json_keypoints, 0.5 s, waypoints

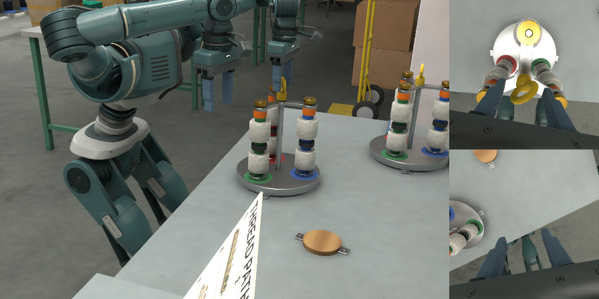R 388 -283 331, 0 0 -100, -27 -96 0, 53. L 448 37 288, 0 0 -100, -15 -99 0, 57. Base. Camera 773 -1268 698, -32 85 -41, 94 35 0
{"right": {"points": [387.3, -283.7, 451.2, 397.9, -248.3, 331.3, 377.8, -318.6, 331.1]}, "left": {"points": [448.6, 36.5, 407.7, 442.6, -1.2, 287.5, 454.3, 75.3, 287.8]}, "base": [0.0, 0.0, 0.000]}

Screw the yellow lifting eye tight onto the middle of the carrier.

{"right": {"points": [387.3, -283.7, 451.3, 397.9, -248.3, 331.4, 377.7, -318.6, 331.2]}, "left": {"points": [448.5, 36.2, 407.2, 478.9, 12.7, 287.1, 418.8, 61.3, 287.3]}, "base": [-0.2, 0.1, 0.000]}
